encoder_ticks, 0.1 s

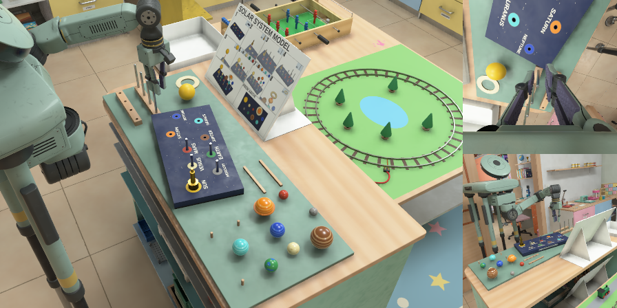R joints -81 106 72 111 68 100 51, 619 159 162, 0 0 -100, -100 -8 0, 21. Torso joints 581. Base. Camera -17 -914 1029, 48 55 -69, 75 -66 0
1125,3254,2863,3314,2820,3190,2624,21,581,0,0,2048

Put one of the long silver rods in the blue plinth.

1095,3241,2870,3285,2843,3202,2685,21,580,0,0,2048
